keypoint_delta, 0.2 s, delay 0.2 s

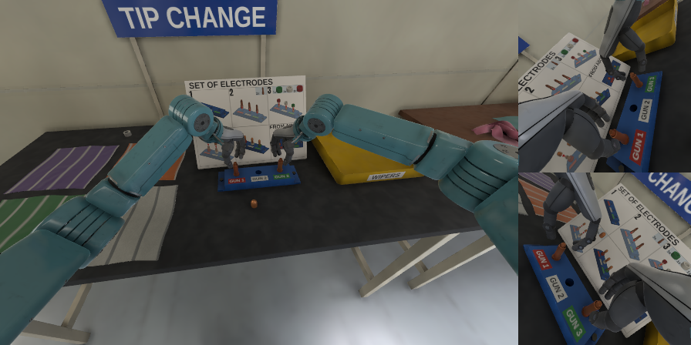R 71 375 474, -3 100 4, -48 -5 88, 35, tips 15 22 124, 21 72 125, 4 72 125. L -76 369 455, 1 100 3, -48 3 -88, 36, tips 15 -22 124, 21 -72 125, 4 -72 125. Base. Head -3 43. Camera 465, 0 68 73, 100 0 0

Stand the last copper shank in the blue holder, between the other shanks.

R510449489499500502505502495t500500500i500500500m500500500 L469450490504500501495501496t500500500i500500500m500499500
